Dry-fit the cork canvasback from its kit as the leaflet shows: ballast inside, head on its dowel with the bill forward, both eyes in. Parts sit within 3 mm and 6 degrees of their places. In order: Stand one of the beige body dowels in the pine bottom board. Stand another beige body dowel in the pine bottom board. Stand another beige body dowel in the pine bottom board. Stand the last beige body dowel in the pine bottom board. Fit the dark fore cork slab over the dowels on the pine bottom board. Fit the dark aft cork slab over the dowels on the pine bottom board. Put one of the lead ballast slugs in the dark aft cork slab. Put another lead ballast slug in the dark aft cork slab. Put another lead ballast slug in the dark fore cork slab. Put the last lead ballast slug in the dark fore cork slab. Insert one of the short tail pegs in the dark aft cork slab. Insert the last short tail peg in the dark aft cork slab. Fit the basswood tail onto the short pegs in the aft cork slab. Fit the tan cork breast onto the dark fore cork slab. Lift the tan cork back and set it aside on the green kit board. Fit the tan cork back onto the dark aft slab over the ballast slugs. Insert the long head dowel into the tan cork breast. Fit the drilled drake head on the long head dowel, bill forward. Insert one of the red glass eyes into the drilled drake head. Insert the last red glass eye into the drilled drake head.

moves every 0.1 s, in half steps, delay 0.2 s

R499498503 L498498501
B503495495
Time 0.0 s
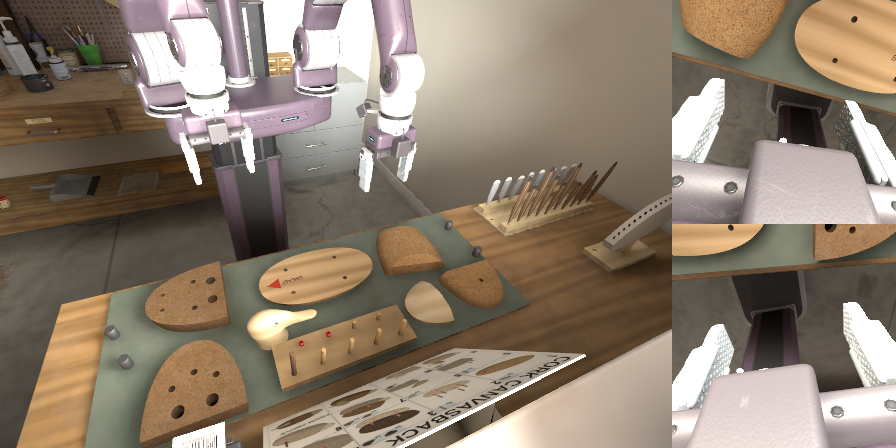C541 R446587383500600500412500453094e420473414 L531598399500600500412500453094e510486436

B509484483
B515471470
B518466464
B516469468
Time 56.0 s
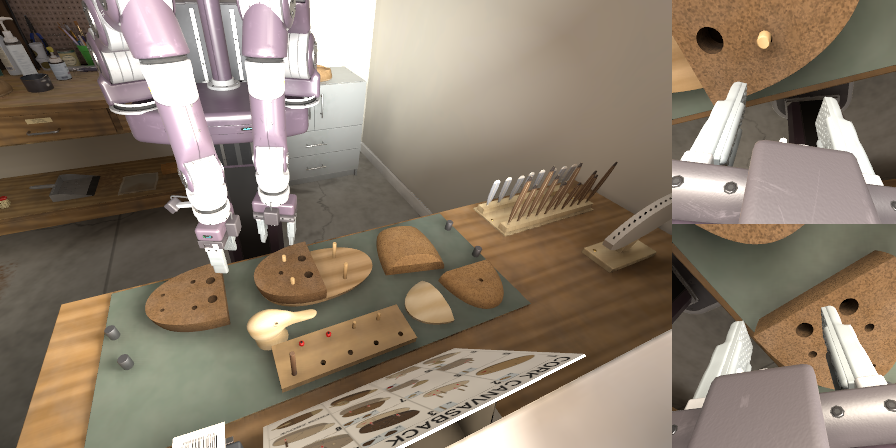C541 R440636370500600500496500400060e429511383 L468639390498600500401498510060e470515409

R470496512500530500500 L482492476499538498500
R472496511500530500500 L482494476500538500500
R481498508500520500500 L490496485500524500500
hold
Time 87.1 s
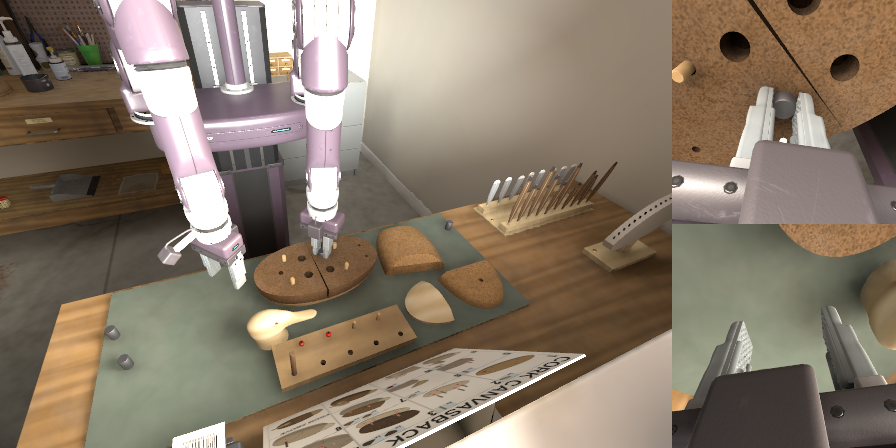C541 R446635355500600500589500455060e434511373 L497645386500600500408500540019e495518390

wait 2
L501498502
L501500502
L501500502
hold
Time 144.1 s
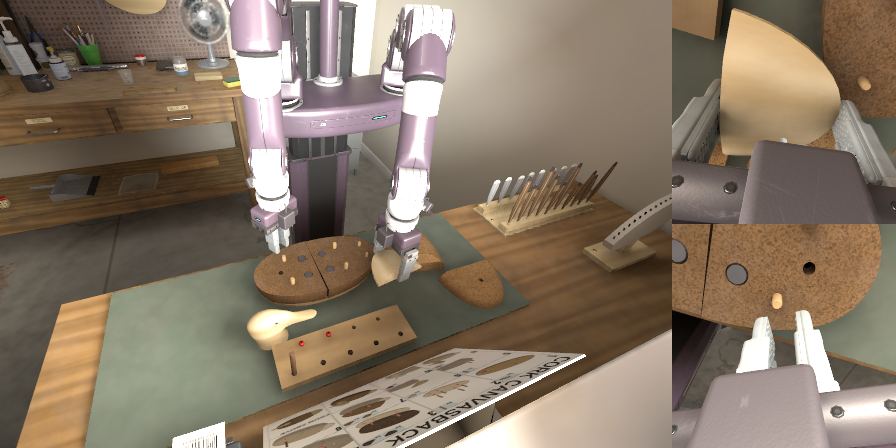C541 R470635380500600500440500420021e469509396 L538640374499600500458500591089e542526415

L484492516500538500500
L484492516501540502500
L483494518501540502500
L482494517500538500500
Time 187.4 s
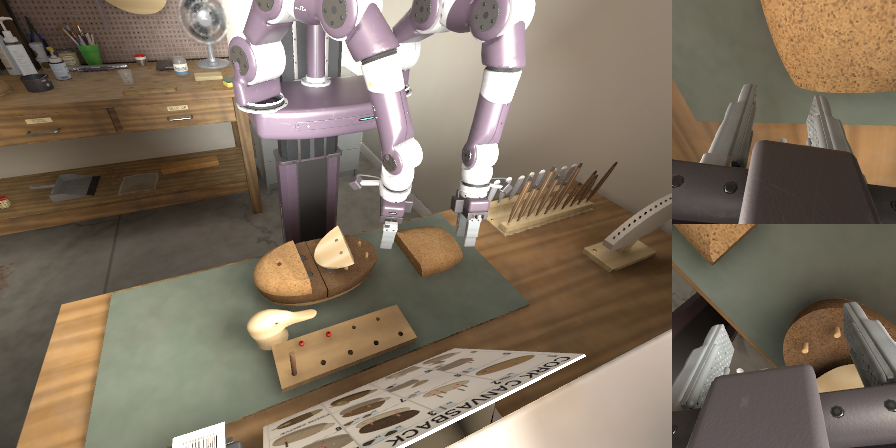C541 R534631396503598517485518403094e502514408 L591640396508596472506528596044e577518425

R465460490512534498500 L449490457477534503500
R466462491512534496500 L443492463479534507500
R466462491511534494500 L441492466481532508500
R465462490511536494500 L435492472481532510500
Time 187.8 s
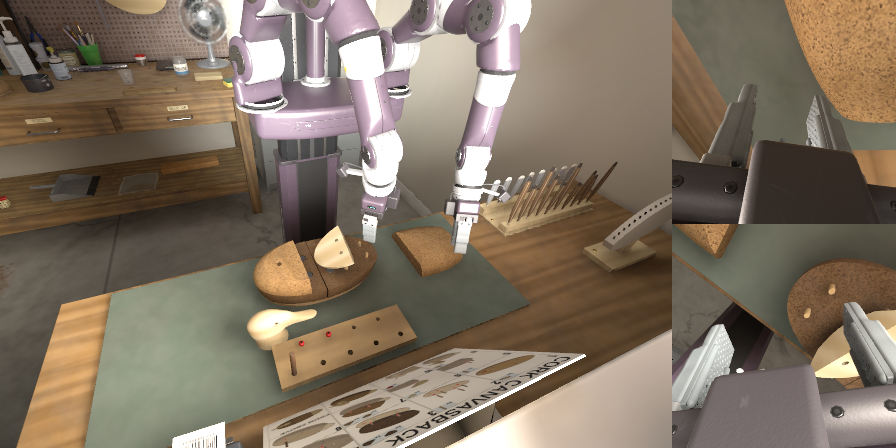C541 R527622393511596524461526412094e493507406 L582638386498590457528542586044e575519423

R467462489511536494500 L430494476482532512500
R467462489511534494500 L425494484483534514500
R467462489508534493500 L425492488485534515500
R466460487507534492500 L424492494486534517500
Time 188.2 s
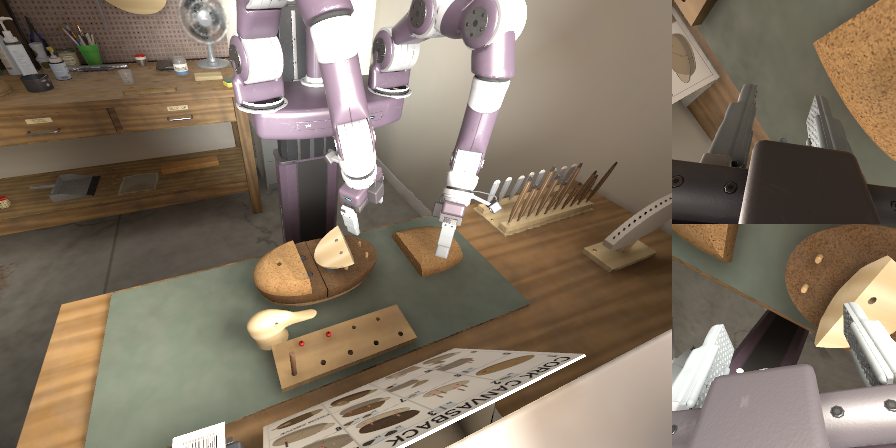C541 R520615390523594527441535427094e484501405 L568637380481583448544555571044e573522421

R468462488509534491500 L423490501487532518500
R468462488509534491500 L422490508488532520500
R468462488507534492500 L423488512488534520500
R468464488507534492500 L424488519489534522500
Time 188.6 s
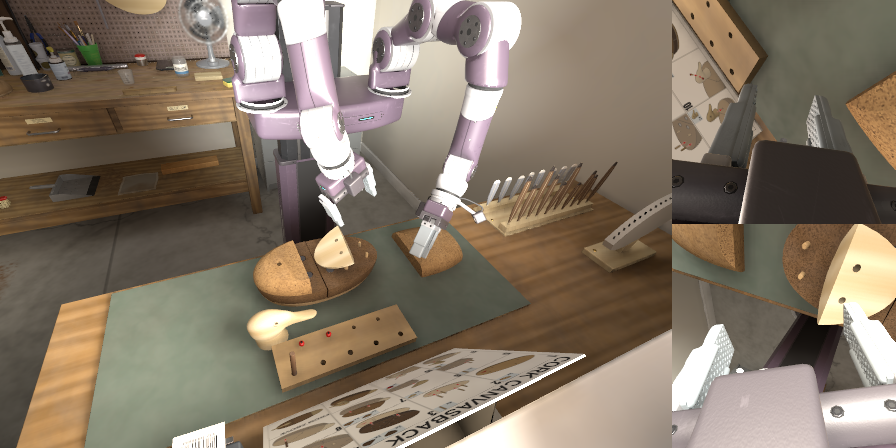C541 R513606387535590525427543447094e474495407 L552636378459575448552566554044e570525419

R472468490505530493500 L427486524492532523500
R483480493502518495500e484492509 L429486529494532522500e494520481
Re492502507 L432486534495534521500
L436492542496532522500
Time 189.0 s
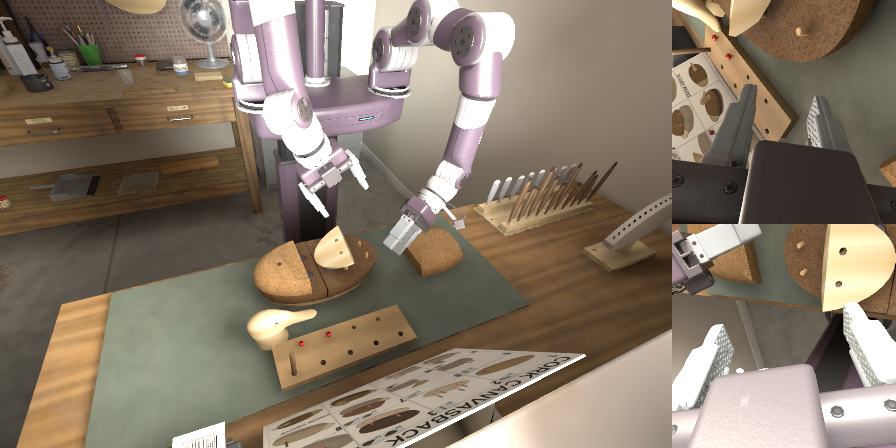C541 R507599384546587519420550467094e467491410 L536633381437563455552577536044e568529416

L440496544499532523500
L449498544501530522500
R499498503 L458502541501526518500
L477502524501514511500
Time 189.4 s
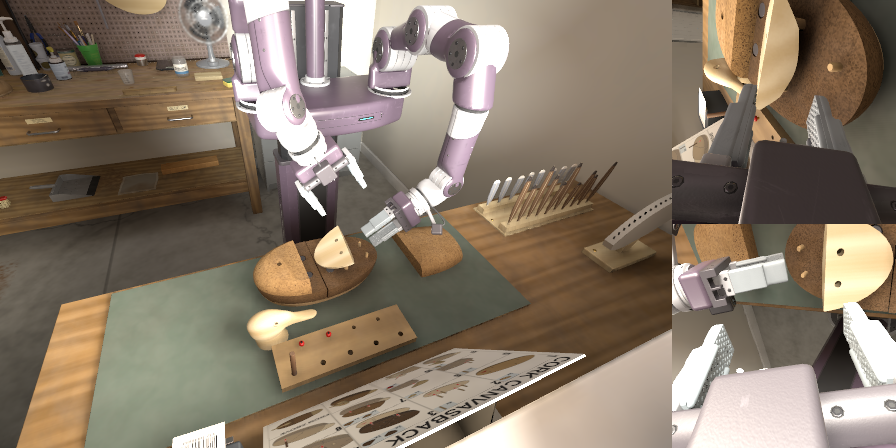C541 R507599384547587518420550467094e467492410 L522632389419551471547586522044e566535413

hold
hold
hold
hold
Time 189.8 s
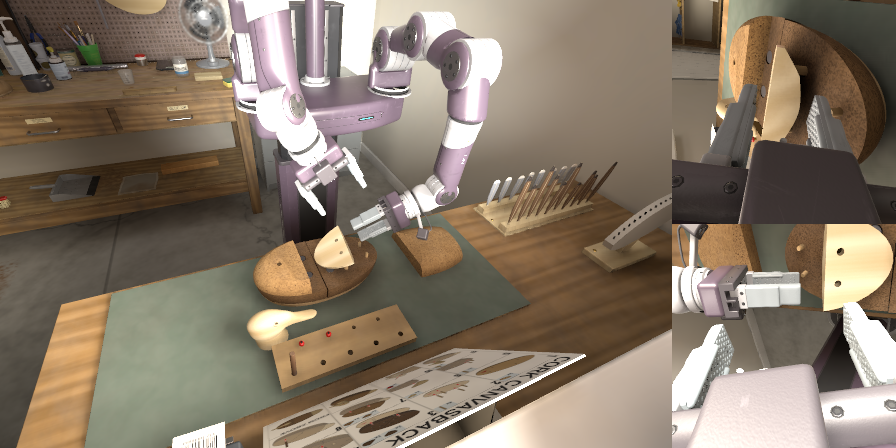C541 R507599384547587518420550467094e467492410 L518632393414546479543588519044e565538413

hold
R501498502 L501500502
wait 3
L485506497497500499500
L470514491496498500500
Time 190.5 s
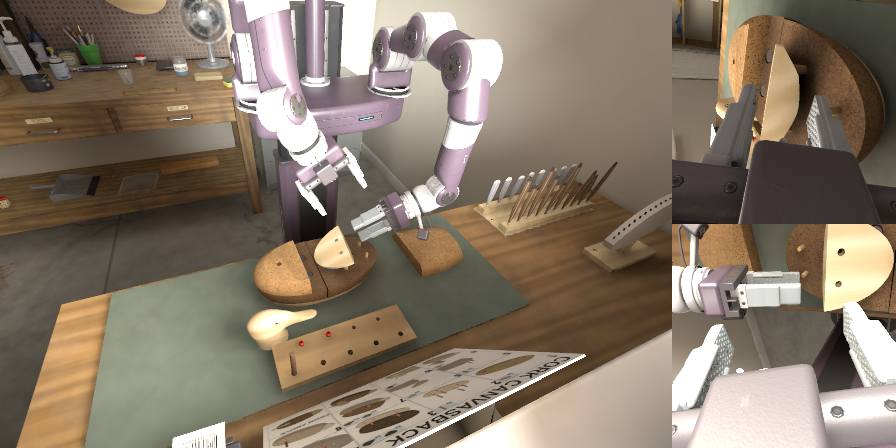C541 R507599384546587518420550467094e467492410 L518633393414546479543588519044e566538413

L468514492496498500500
L477510495
L483508498
L486506499
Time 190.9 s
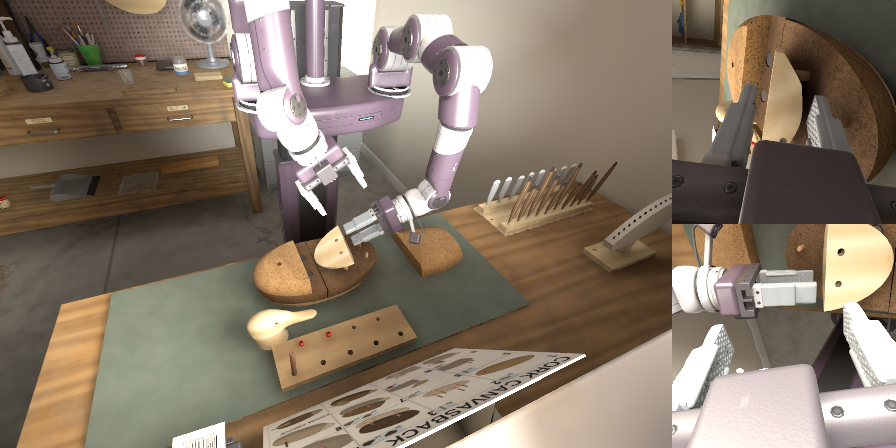C541 R507599384547587518420550467094e467492410 L513635391414546477543589517044e561541411

L487504498
L487506498
L487506498
L488504499
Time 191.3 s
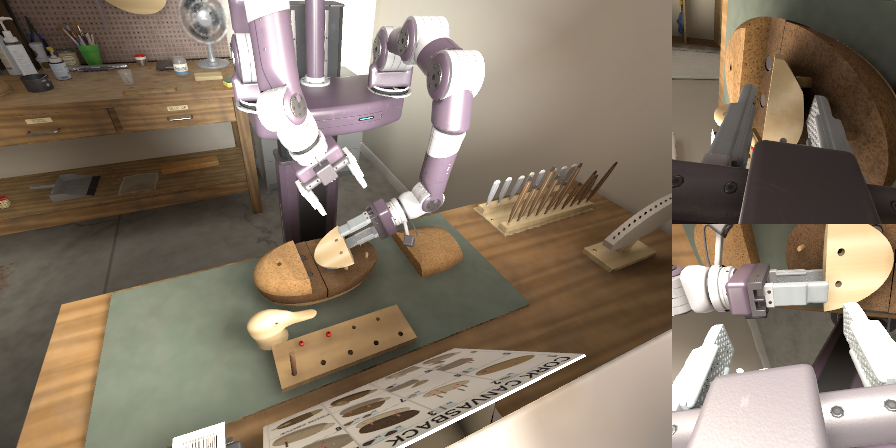C541 R507599384546587518420550467094e467492410 L510637390414545477542589517044e558543410

L494502501
hold
hold
hold
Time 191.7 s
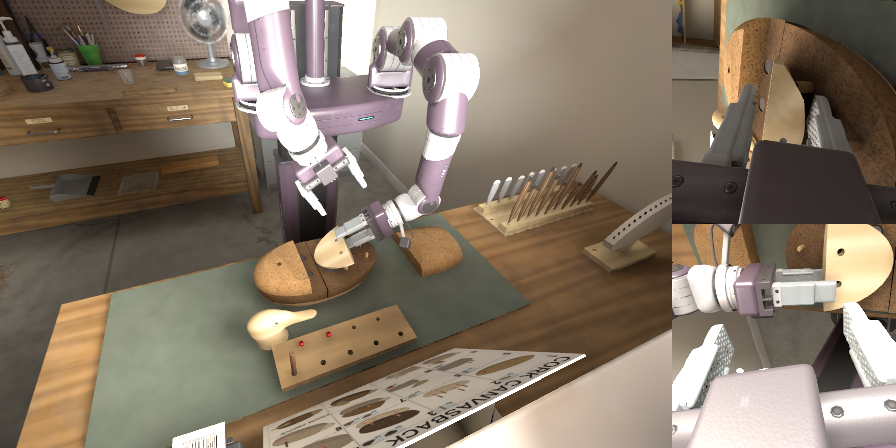C541 R507599384547587518420550467094e467492410 L508638390414546477542589517044e556544410

L499498503
hold
hold
L499498503
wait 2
L501498502500500500460
L501498502500500500460
L499498503498500501460
L499498503
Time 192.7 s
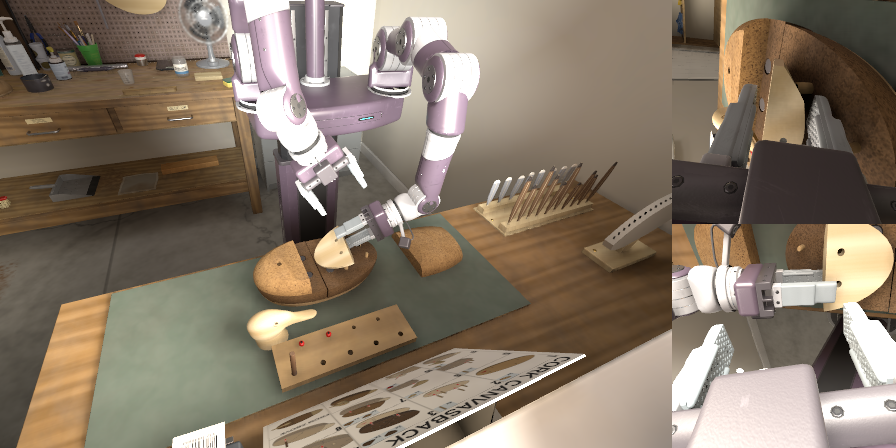C541 R507599384547587518420550467094e467492410 L508638390414546477543589517032e556543410

hold
hold
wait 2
L499490503
L499482503
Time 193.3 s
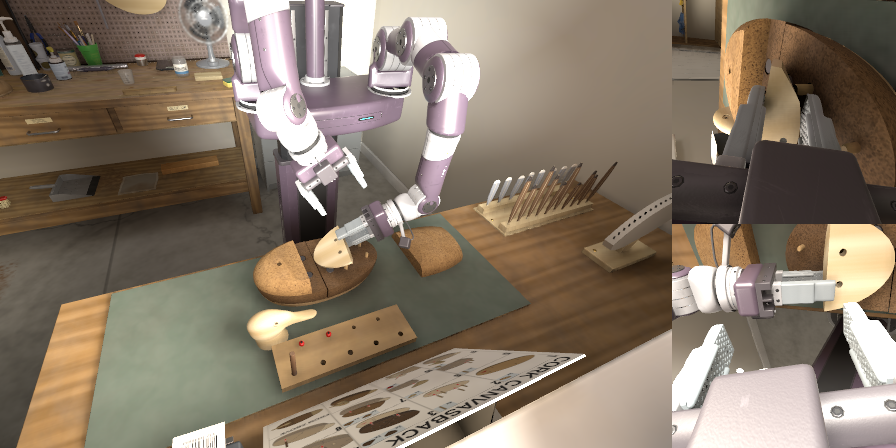C541 R507599384547587518420550467094e467492410 L508638390414545477542589517031e556544410

L501472502
L503466501500500500500
L506458499
L513452495500498500500
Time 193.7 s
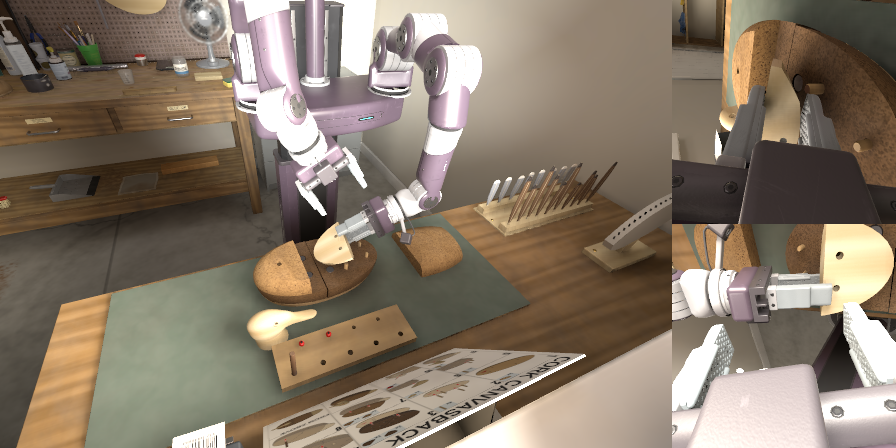C541 R507599384547587518420550467094e467492410 L508633390414545477543589517031e556538410

L528454489501496497500
L540462485502496495500
L545468482502494495500
L547472481501492493500
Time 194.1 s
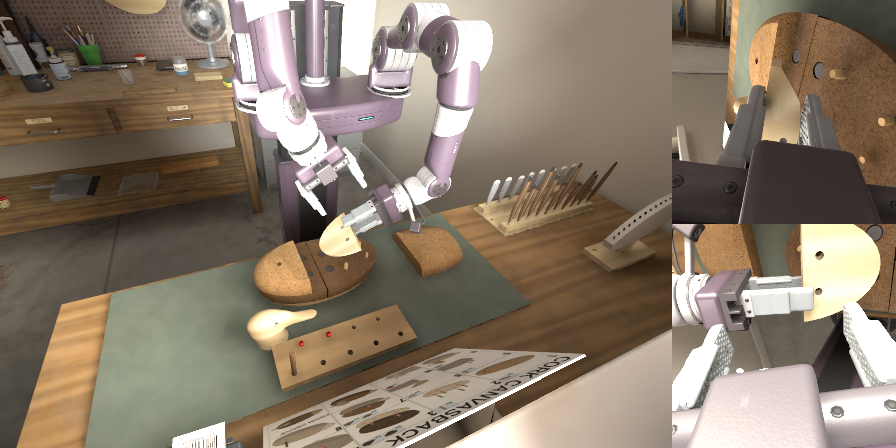C541 R507599384547587518420550467094e467492410 L514624388416548475544588519031e560528413

L549474480501492493500
L547474481502494495500
L542476484500494496500
L534480486502494495500
